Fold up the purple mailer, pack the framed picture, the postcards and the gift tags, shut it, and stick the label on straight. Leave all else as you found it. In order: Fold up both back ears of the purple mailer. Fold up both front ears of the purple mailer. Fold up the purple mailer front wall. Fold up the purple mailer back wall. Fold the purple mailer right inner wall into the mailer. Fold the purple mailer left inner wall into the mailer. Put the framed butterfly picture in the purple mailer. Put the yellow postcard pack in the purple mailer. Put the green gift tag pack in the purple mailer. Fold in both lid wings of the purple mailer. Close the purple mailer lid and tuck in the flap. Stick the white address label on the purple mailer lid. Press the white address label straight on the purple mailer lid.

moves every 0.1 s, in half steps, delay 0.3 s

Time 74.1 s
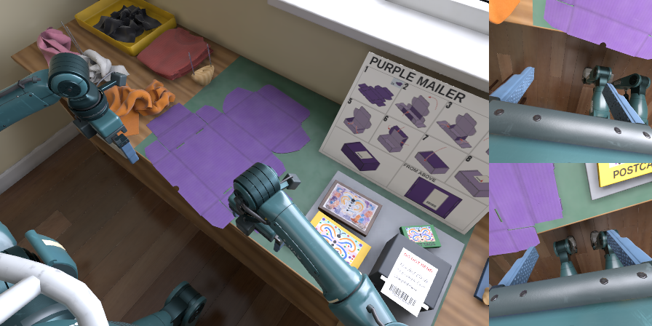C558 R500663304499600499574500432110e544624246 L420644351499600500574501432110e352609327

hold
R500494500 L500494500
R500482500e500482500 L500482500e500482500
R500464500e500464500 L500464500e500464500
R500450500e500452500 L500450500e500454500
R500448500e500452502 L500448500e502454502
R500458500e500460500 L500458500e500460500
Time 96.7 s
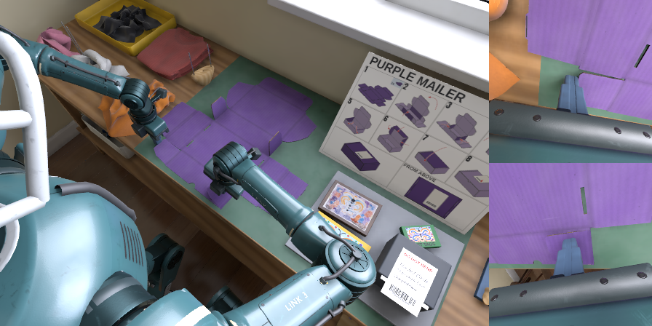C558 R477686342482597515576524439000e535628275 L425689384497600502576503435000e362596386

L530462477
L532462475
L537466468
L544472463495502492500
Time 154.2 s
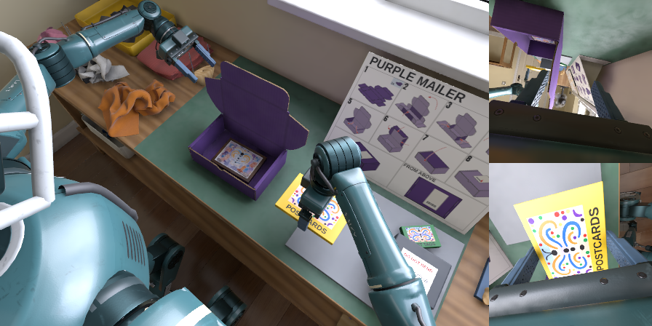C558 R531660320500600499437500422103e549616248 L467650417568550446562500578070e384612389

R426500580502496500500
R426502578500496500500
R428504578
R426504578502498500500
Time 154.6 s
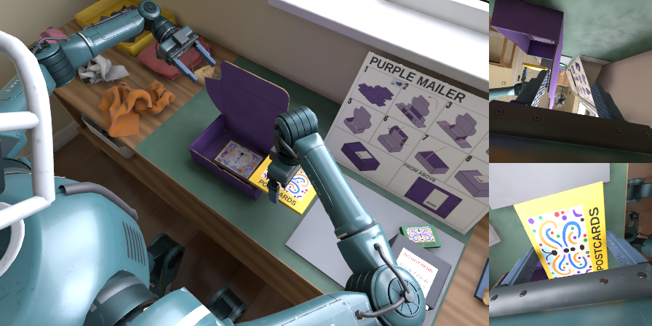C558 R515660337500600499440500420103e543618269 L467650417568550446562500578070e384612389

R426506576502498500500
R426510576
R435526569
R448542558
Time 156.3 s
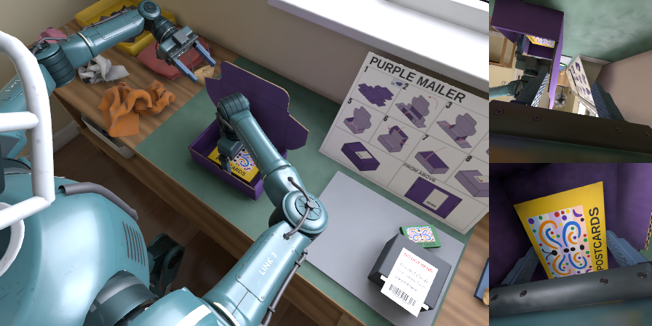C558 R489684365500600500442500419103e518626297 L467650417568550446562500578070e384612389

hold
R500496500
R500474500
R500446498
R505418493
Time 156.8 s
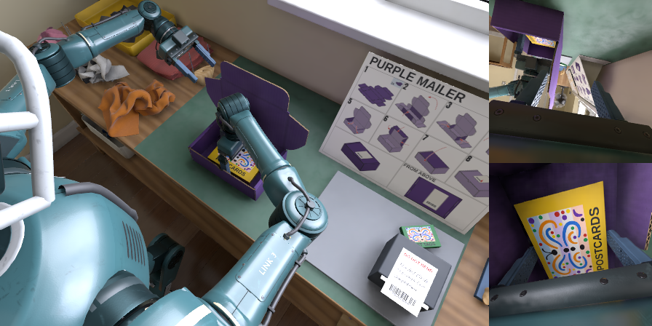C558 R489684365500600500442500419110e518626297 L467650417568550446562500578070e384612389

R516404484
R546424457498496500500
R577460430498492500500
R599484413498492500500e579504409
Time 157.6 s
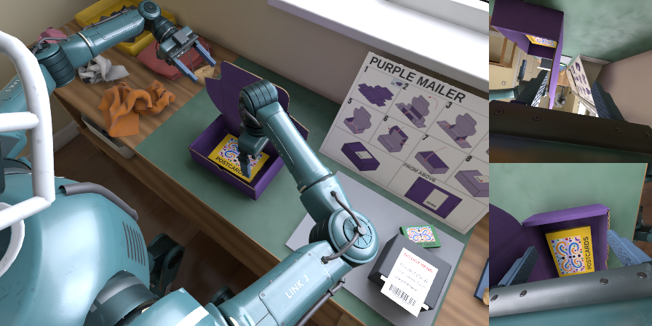C558 R508662347500600500446501416110e538618279 L467650417568550446562500578070e384612389

R610496422498486500500
R618498437498480500500
R624500451498476500500
R628500458500474500500
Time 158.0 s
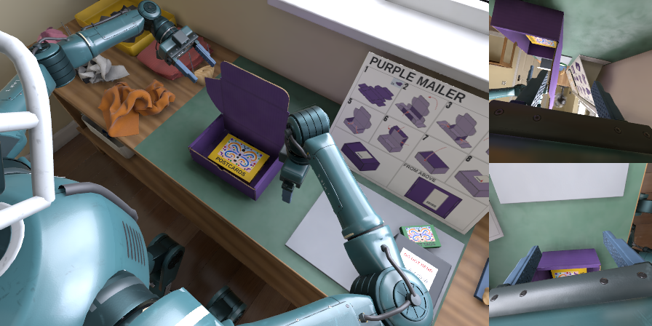C558 R530661329500600500454500411090e547615257 L467650417568550446562500578070e384612389

R629500460500472500500
R629498462500472498500
R629498460500472498500
R629498460500472498500
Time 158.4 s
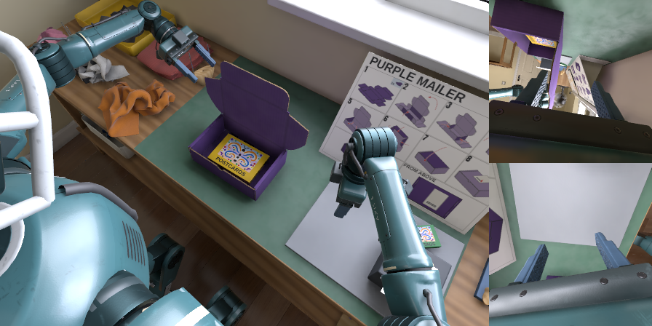C558 R557661319500600500471500404076e550612245 L467650417568550446562500578070e384612389

R625500463500472498500
R609500468498476498500
R592500472498480498500
R572498478500484498500
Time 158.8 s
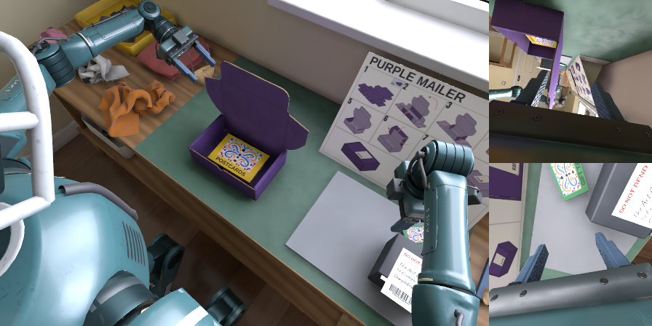C558 R584661311500600500491500400076e550609244 L467650417568550446562500578070e384612389

R555498486500486498500
R531500493
hold
hold
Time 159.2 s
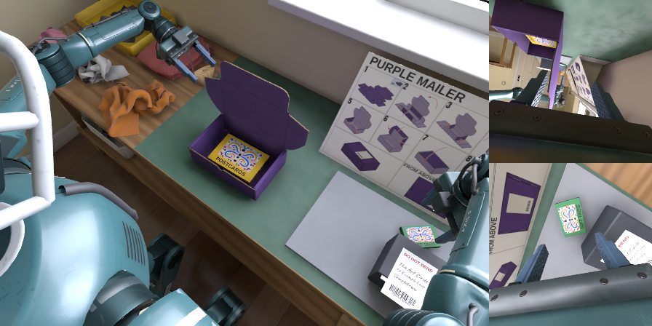C558 R598661306499600500502500400076e550607248 L467650417568550446562500578070e384612389

hold
R502532500
R502566500
R502586500
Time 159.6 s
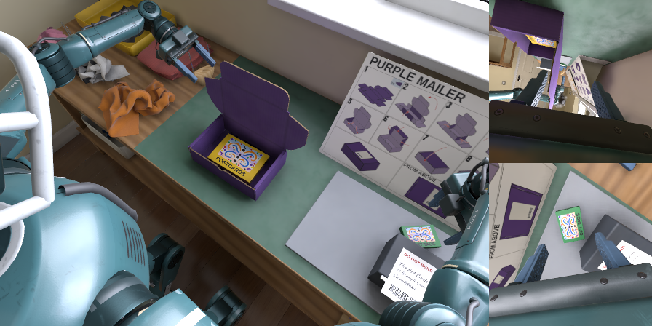C558 R601661305500600500505500400076e550607250 L467650417568550446562500578070e384612389

R502582500
R502568500
R500556500
R500542500
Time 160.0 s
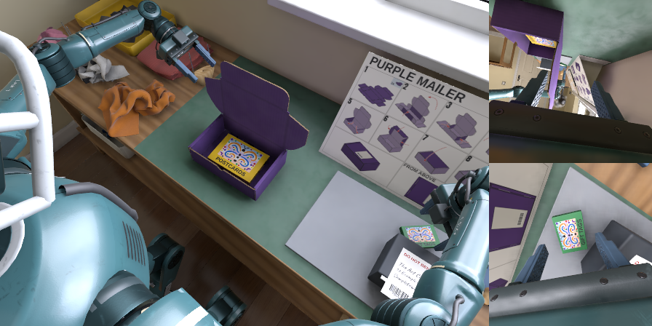C558 R601676305500600499504499400076e549613253 L467650417568550446562500578070e384612389

R500532500
R500516502
R500506500
R500502500500502500460
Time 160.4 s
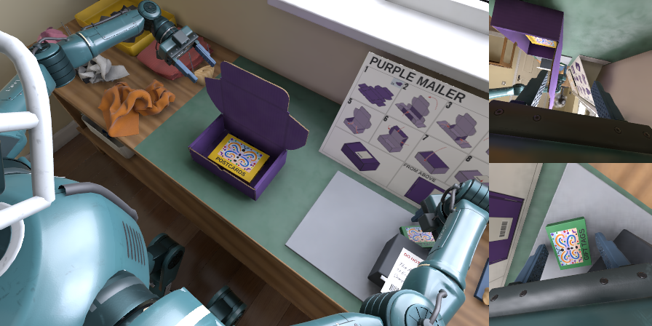C558 R601685305500600500504500400076e548616255 L467650417568550446562500578070e384612389

R500502500500502500460
R500502500500500500460
R500502500500500500460
R500502500500500500460
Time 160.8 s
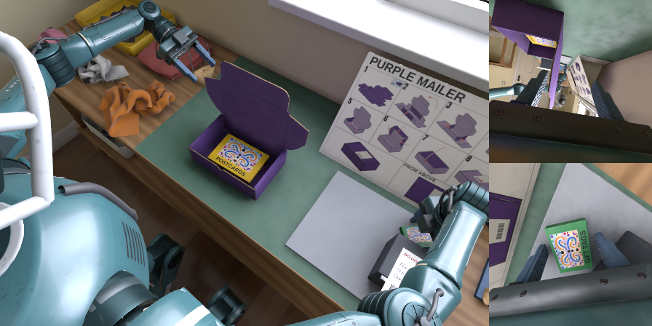C558 R601686305500600500504500400071e547617255 L467650417568550446562500578070e384612389

R500502500500500500490
R500500500500500500490
R500486500500500500490
R500472500
R502462500
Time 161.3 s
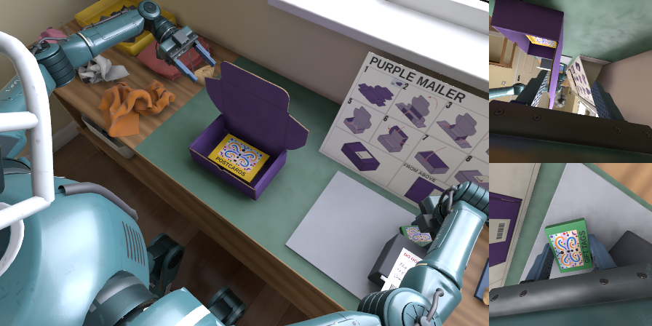C558 R601686305500600500504500400053e547617255 L467650417568550446562500578070e384612389

R500462500
R500464500
R500468500
R500482500
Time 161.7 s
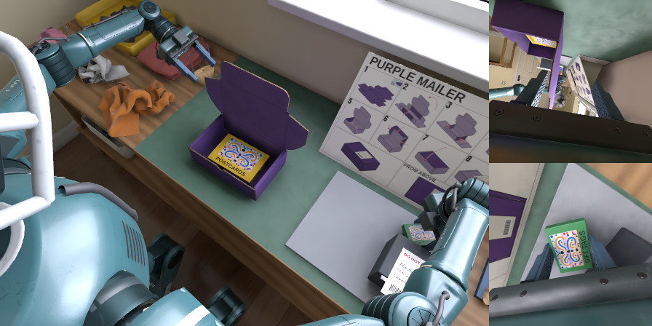C558 R601681305500600500504500400053e548614253 L467650417568550446562500578070e384612389

hold
hold
R492468505500504500500
R481436510500508500500
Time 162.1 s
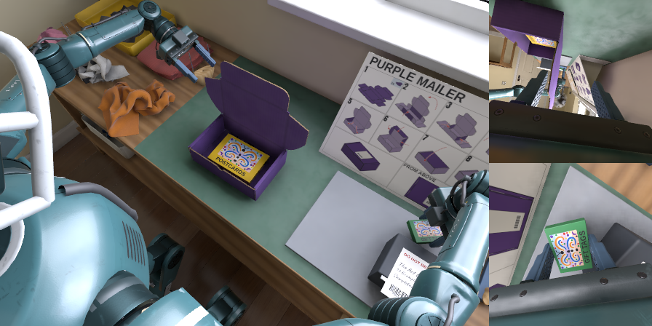C558 R601675305500600500504500400053e549613252 L467650417568550446562500578070e384612389

R460422518500514500500
R436438525500516500500
R413464529500518500500
R398488529500518502500
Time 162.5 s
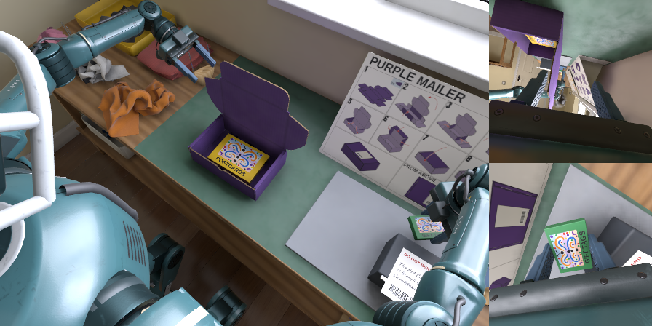C558 R599667307501600500500500400053e550609249 L467650417568550446562500578070e384612389

R391500532500518502500
R391502532500518502500
R391502532500518502500
R391502532500518502500
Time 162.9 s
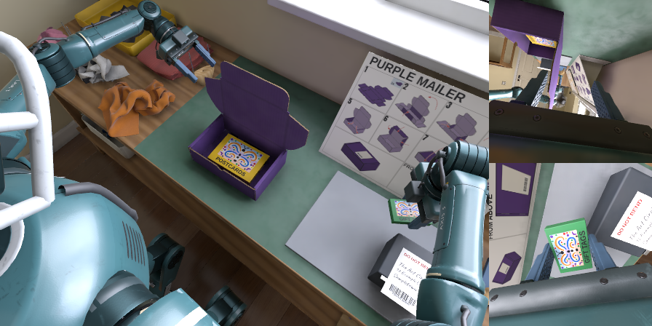C558 R580660313501600500487500401053e550609244 L467650417568550446562500578070e384612389

R391502532500518502500
R391502534500518502500
R393500537500518502500
R396502541500518502500
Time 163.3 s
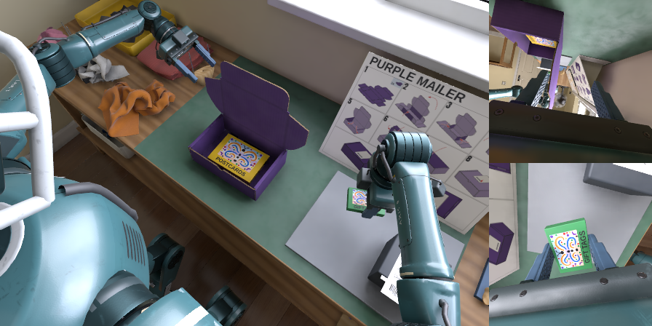C558 R560660319501600500476500403053e550611245 L467650417568550446562500578070e384612389

R400502547500518502500
R401500553502518500500
R401500555502518500500
R401500557500518500500
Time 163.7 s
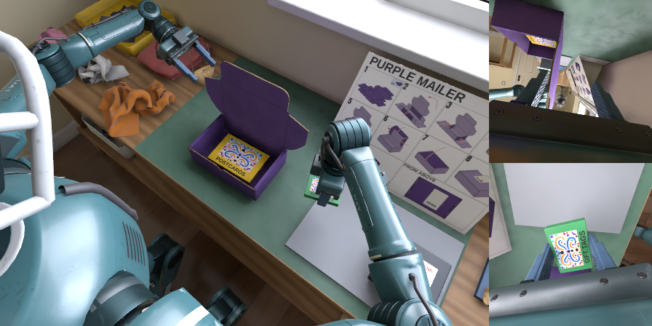C558 R538660327501600499463500407053e548614253 L467650417568550446562500578070e384612389

R408502560500516500500
R410504566502512500500
R417506571502510500500
R420508577500508500500
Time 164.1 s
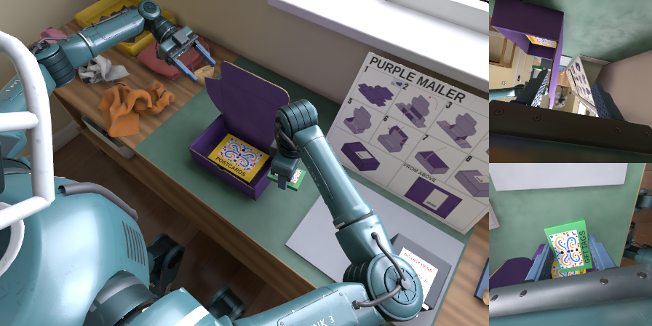C558 R517660338500600500451500413053e543616269 L467650417568550446562500578070e384612389

R424512578500508500500
R430520576502506500500
R453542553
R481564526
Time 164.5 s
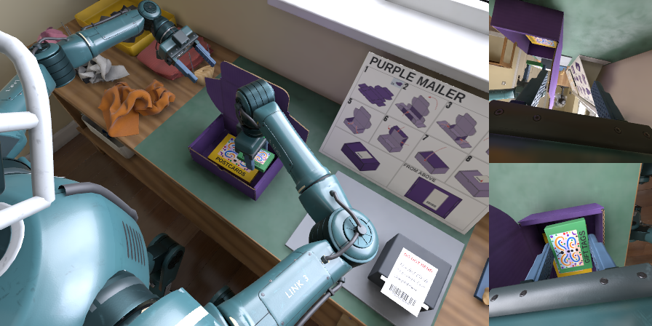C558 R498662355500600499444499417053e528617292 L467650417568550446562500578070e384612389

R499570508
R502560502
R502544500
R502532500
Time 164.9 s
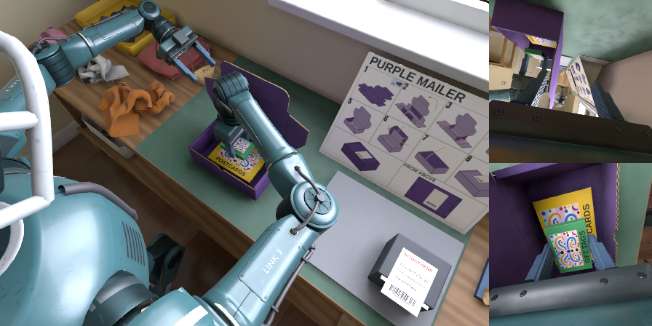C558 R489672365501600499442500419053e520621297 L467650417568550446562500578070e384612389

R502518500
hold
hold
R500500500500502500517
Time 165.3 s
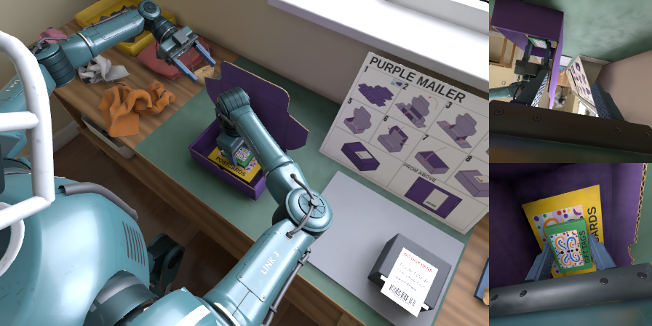C558 R489681365500600500442500419053e519624297 L467650417568550446562500578070e384612389

hold
R500500500500500500500
hold
R500494500 L500500498500500500460
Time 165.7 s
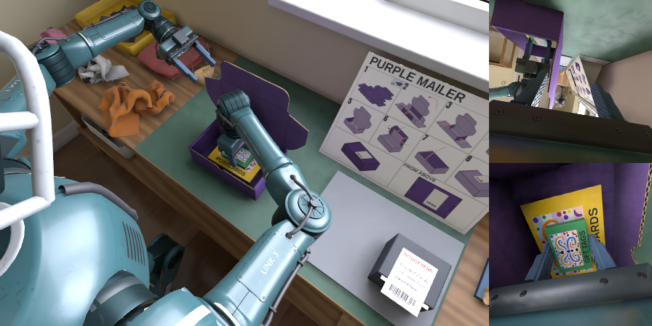C558 R489681365500600500441500419063e519624297 L467650417568550446562500578070e384612389

R500470500 L497500486
R502442496500500502485e512484499 L491500471500498500500
R512418483505500506500 L491500457
R529410467509500513500 L500500446500496500500
